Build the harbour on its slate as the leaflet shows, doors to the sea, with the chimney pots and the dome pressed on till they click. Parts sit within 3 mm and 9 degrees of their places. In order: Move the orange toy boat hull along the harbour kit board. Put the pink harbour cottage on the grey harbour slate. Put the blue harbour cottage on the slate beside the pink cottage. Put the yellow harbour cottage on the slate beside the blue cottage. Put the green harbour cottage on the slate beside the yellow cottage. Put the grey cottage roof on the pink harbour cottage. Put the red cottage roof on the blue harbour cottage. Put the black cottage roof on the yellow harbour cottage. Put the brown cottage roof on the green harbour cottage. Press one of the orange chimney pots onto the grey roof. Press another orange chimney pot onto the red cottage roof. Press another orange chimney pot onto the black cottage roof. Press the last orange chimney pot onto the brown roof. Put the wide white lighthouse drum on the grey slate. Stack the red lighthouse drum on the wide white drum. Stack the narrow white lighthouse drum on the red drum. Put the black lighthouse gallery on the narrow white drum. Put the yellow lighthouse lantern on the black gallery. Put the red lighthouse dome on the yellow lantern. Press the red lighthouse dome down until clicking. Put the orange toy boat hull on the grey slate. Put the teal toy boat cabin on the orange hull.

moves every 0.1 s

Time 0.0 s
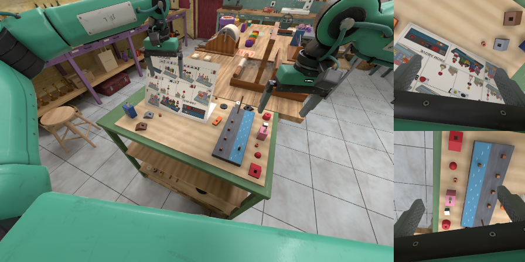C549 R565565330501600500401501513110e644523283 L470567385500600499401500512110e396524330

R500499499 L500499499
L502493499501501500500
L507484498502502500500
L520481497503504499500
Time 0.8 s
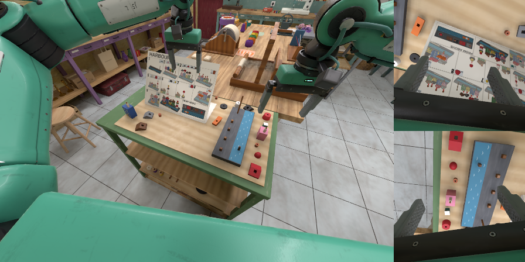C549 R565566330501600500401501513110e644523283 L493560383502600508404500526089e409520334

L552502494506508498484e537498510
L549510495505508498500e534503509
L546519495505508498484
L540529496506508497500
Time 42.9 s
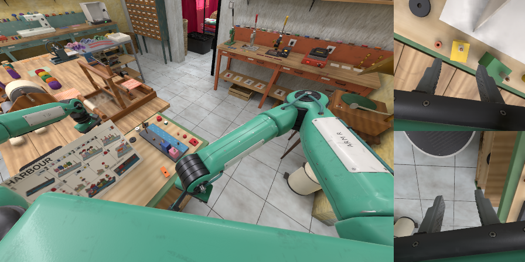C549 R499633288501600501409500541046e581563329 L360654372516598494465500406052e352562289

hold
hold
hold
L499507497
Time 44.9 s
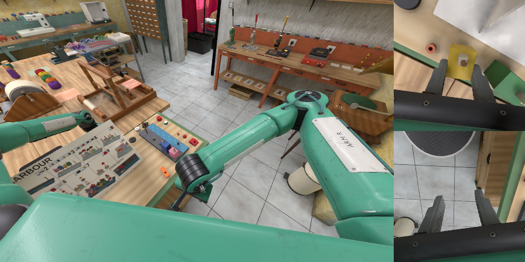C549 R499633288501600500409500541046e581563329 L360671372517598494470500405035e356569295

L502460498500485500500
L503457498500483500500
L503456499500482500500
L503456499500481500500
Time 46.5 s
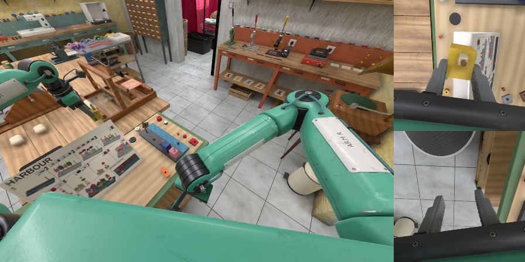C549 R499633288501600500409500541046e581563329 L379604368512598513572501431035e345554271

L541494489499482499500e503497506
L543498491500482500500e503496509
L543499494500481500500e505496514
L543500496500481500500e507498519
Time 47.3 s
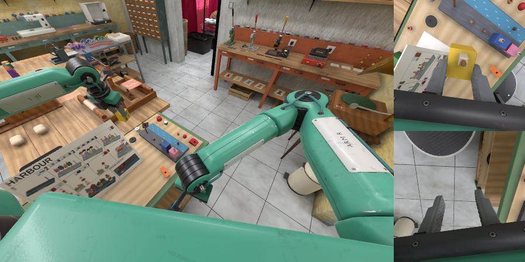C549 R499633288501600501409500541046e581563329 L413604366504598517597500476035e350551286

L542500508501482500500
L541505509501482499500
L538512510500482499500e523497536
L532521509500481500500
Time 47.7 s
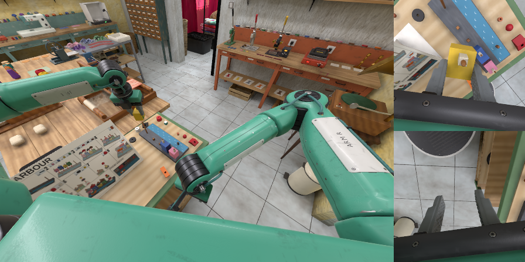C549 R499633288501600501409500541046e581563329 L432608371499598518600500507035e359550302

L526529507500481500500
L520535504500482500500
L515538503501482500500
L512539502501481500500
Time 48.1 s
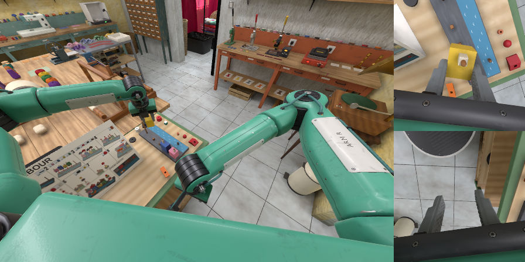C549 R499633288501600501409500541046e581563329 L440624374493598517594500535035e366554312

L509540501500481499500e516514516
L507541501500482499500
L505540501501482500500
L504540499501482500500
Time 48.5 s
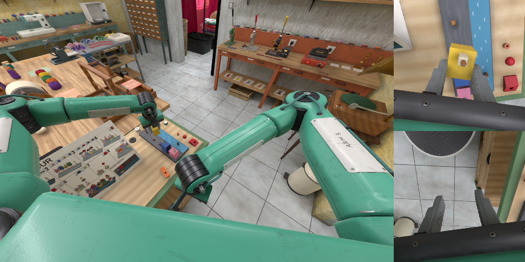C549 R499634288501600501409500541046e580563329 L442643375489598515580500560035e372562318

L503539499501483500500
L502534499500485500500e512515509
L502527499500488500500
L501519499500491500500
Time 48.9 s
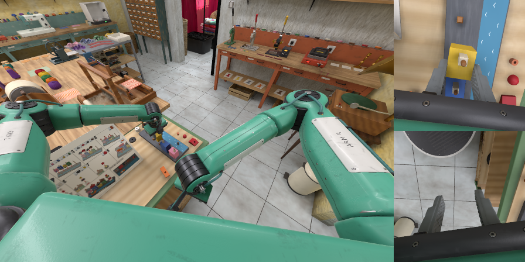C549 R499633288501600500409500541046e580563329 L443657375486598512566500575035e377568321

L501513498500493500500
L500511498501495500500
L500509499501497500500
L501507499
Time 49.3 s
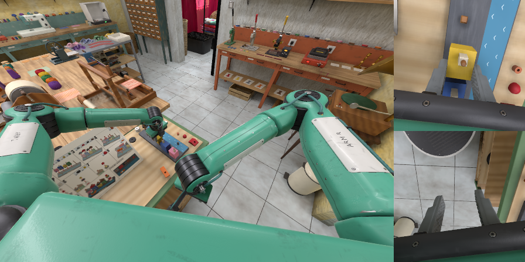C549 R499633288501600501409500541046e580563329 L443662375486598512561499580035e378571322

L501504499
L501501499
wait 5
L501499498
hold
hold
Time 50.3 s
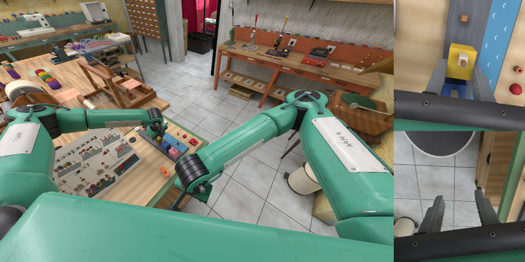C549 R499633288501600500409500541046e580563329 L443663374486598512561499579035e378572322

hold
L499505499499499500500
L499510500498499501500
L500510500
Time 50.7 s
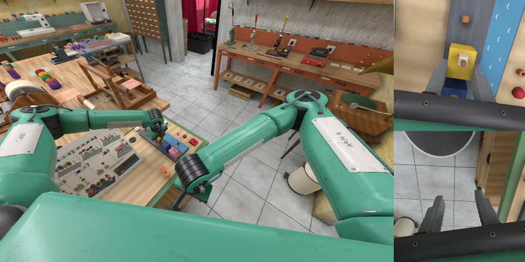C549 R499633288501600501409500541046e581563329 L442666375485598510560501580035e379573322

L500507499
L500505498
L500504498
hold
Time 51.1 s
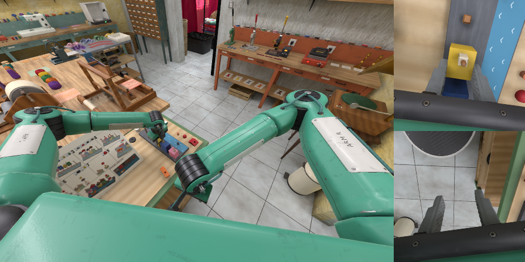C549 R499633288501600501409500541046e580563329 L442669374485598510560501580035e380575322

hold
L501499499
hold
L501499499
L501502499
L501506499
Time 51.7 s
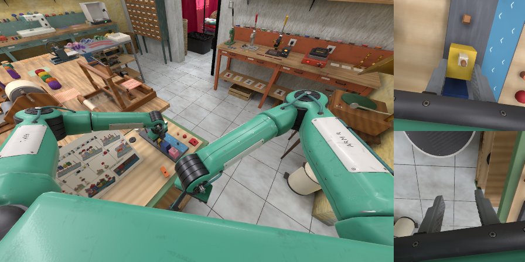C549 R499633288501600501409500541046e580563329 L442670375485598510560501580035e380575323

L501506499
L501503499500500500511
hold
hold
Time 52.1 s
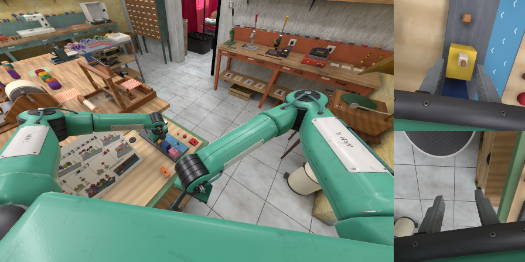C549 R499633288501600501409500541046e580563329 L442672375485598509560501580046e381576323

hold
hold
L501499498
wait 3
R501497499 L500497499e502496502
R501492499e502493500 L500491499e502491502
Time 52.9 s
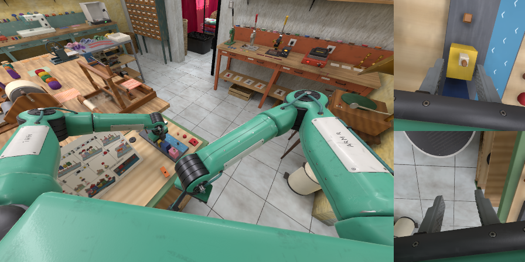C549 R499633288501600500409500541046e581563329 L442672374485598509560501580046e381576323

R501485498e502486500 L501484499e502485501
R501478498e502479500 L501477499e501480501
R501474498e502477500 L501473499e500479500
R501475499e502478500 L501475498e500480500
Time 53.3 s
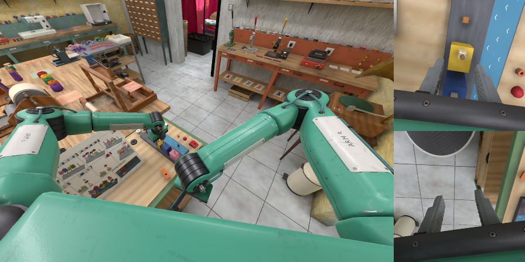C549 R499631288500600501409500541046e580562329 L442670375485598510560501580046e380575323

R501480499e502481500 L501480499e502481501
R501481499e502481500 L501480499e502481501
R501480499e502480500 L501479499e502480501
R501478499e502479500 L501477499e501479501
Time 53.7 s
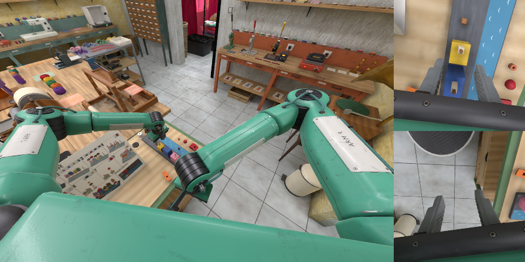C549 R499631288500600500409500541046e581562329 L442670374485598509560501580046e380575323

R501480498e502481500 L501480499e501481501
R501483498e502483500 L501482498e502484501
R501488498e501486499 L501487499e503486501
Le503492501
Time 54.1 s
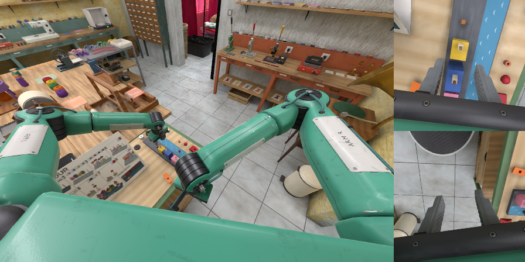C549 R499632288501600501409500541046e581562329 L442671375485598510560501580046e381575323

hold
hold
hold
hold
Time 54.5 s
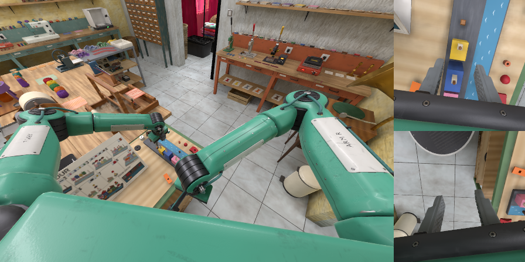C549 R499633288501600500409500541046e580563329 L442672374485598510560501580046e381576323

L497488500500500499500
L490478504499501498500
L476480513498502497500
L463487521497502497500
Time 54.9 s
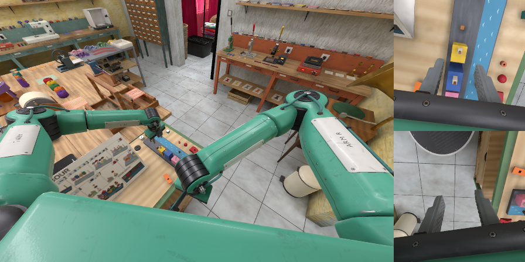C549 R499633288500600501409500541046e580563329 L437666378488599508561501579046e377573320

R500499499 L456494525497501496500
L455498526497502496503
L456499526497502496500e497498498
L456498525498502496504
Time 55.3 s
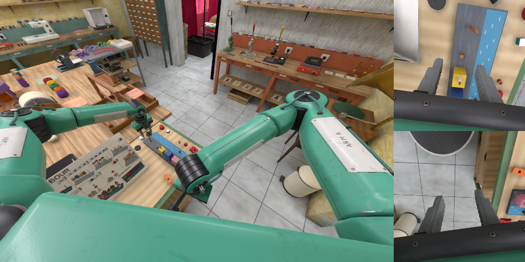C549 R499633288501600501409500541046e581563329 L417665389494600503563501577049e373571316

L455497524498502497500
L453498521497502497505
L452498515497502496500
L450498508498502496505
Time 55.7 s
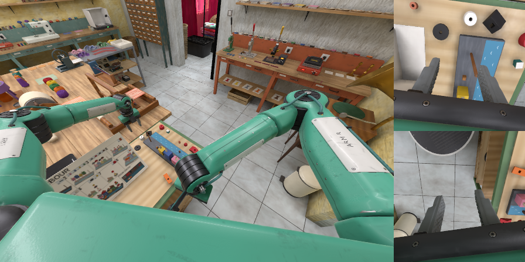C549 R499633288500600501409500541046e581563329 L399665398499600499565501576058e372572316

L450498496498502497500
L452499483497502497505
L456498471497502497500
L461499463497502497505
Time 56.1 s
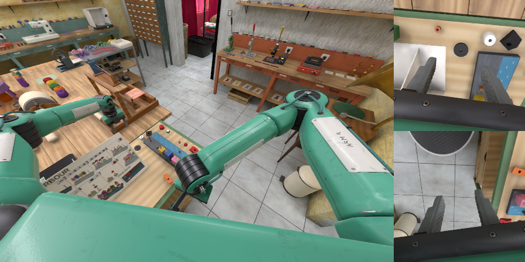C549 R499633288500600500409500541046e581563329 L377665394505600495568500574068e366573309

L466499456497502497500
L471499454497502496500
L473500453496501496500
L473501453496501496500
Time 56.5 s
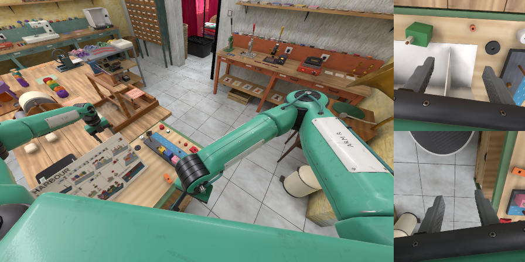C549 R499633288501600501409500541046e581563329 L361665373511599489570500571073e356570294

L474508454496502497500e487494477
L476517457497502497500
L482528467497502496500
L488535478497502497500
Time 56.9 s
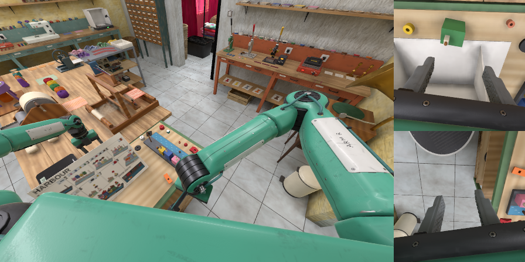C549 R499634288500600501409500541046e581563329 L351673356516597484572499569073e351570286

L496529490498501498500
L500520496
L501509498499500500500
L501501498
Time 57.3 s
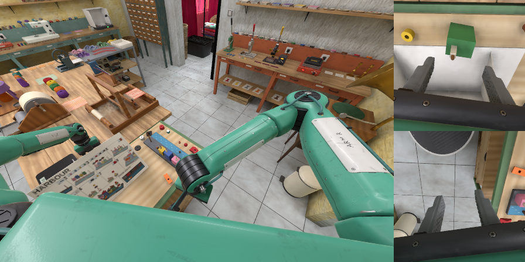C549 R499634288501600500409500541046e581563329 L349683353518597481573500569073e354575288

hold
hold
L502507498
L502516497
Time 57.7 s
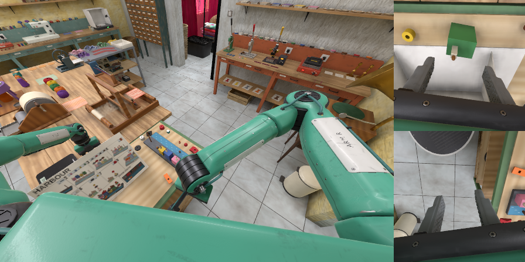C549 R499634288501600501409500541046e581563329 L349684353518597481573500569073e354575289

L502523497
L501526499
L501527499
L501525499
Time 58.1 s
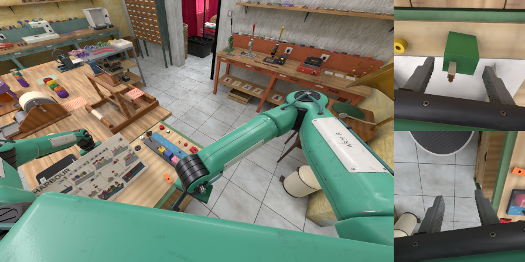C549 R499634288501600501409500541046e581563329 L349696352518596481573500569073e358583293

L501521499
L501517499501500501500
L501511499
L502506499500500500460
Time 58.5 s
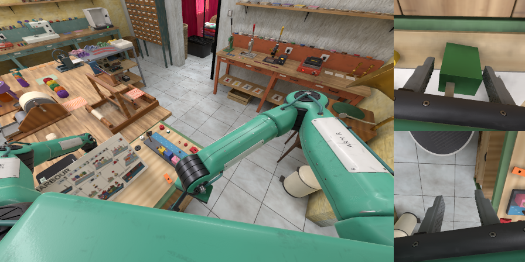C549 R499634288501600501409500541046e581563329 L349704352518597481573500569073e362589296

L501502499500500500460
L501500499500501500460
L501499498501500500490
L501499498501500500490
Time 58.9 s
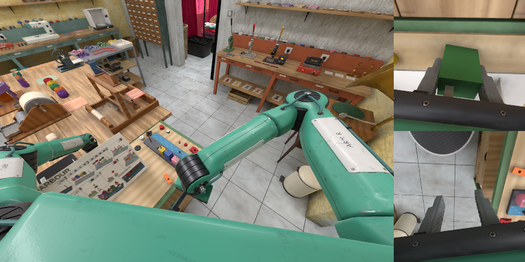C549 R499634288500600501409500541046e581563329 L349705352518597482573500569049e362590296

L501500499500500500490
hold
hold
hold
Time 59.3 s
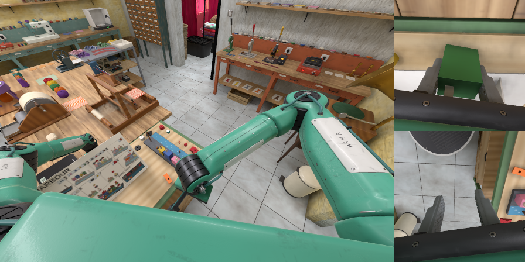C549 R499634288500600501409500541046e581563329 L349705353518597481573500569049e363590297

L501487499
L501473498
L501459497
L502451496e482468487
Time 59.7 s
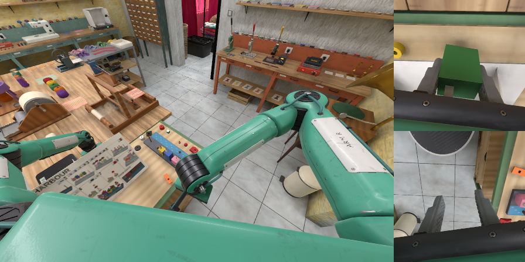C549 R499634288501600500409500541046e581563329 L350695352518597482573500569049e357582292

R502499498 L502446497500500500500
L503445497
L503445496
L504446495
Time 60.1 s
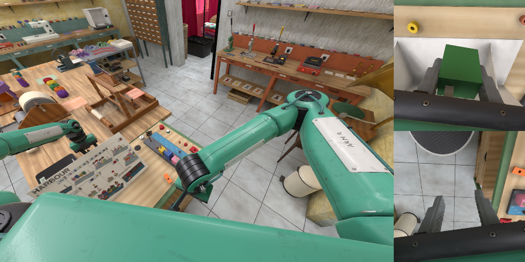C549 R499633288501600500409500541046e581563329 L350672352517597482573500569049e350568283

L504446493
L506445492
L507446491
L509447490
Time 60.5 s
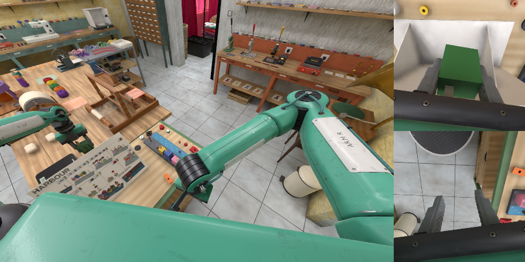C549 R500633288501600500409500541046e582563329 L352649349517597482573500569049e346560272

L511448487
L514449483
L519455477
L524462471
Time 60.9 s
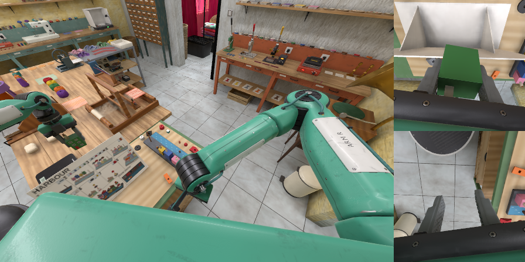C549 R500633288501600500409500541046e582563329 L358627342517597482573500569049e343555260

L530476465
L535489462e497495473
L539497462e499497477
L542500464e500497481
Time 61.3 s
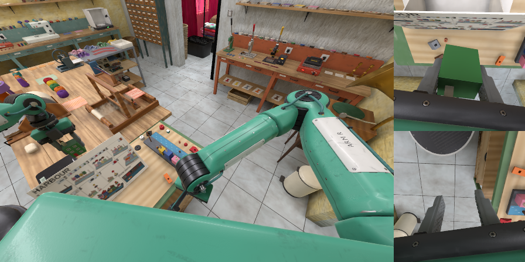C549 R499633288501600501409500541046e581563329 L372621327517597482573500569049e342552247

L544501466e500499485
L547500469
L549499473
L550501476
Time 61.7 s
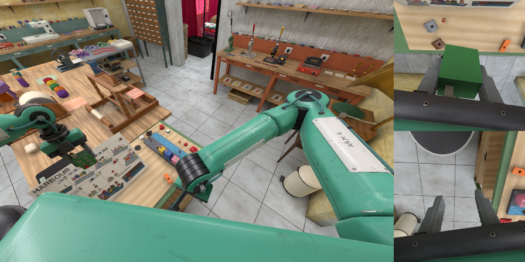C549 R499633289501600500409500541046e581563329 L392621315517597482573500569049e342551242

L551505479
L549512483
L542524486
L534537488
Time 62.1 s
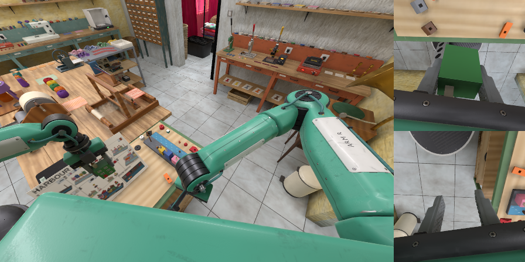C549 R499633289501600501409500541046e581563329 L410625308517597482573500569049e342552250

L526545491500500500500
L519548493
L515550495
L511550496
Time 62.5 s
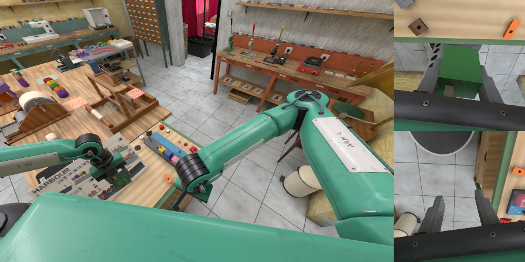C549 R499633288501600501409500541046e581563329 L421648305517597481573500569049e343558264

L508551497
L507551497e509519529
L505550498e511518530
L503548499e511519526
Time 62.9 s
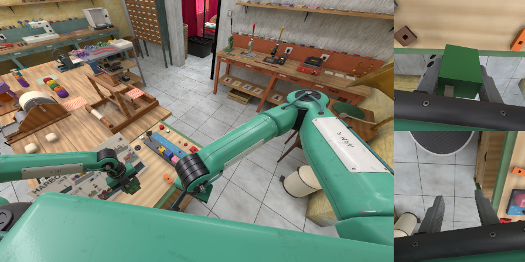C549 R499633288501600501409500541046e581563329 L424672304517597481573500569049e347566276

L502542499
L502534499
L501524499
L501517498
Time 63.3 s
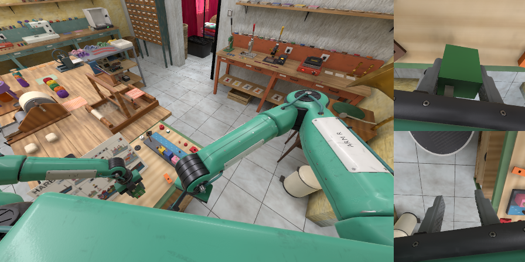C549 R499633288501600501409500541046e581563329 L424688304517597481573500569049e351574283

L501513499
L501511499
L501508499
L501505499
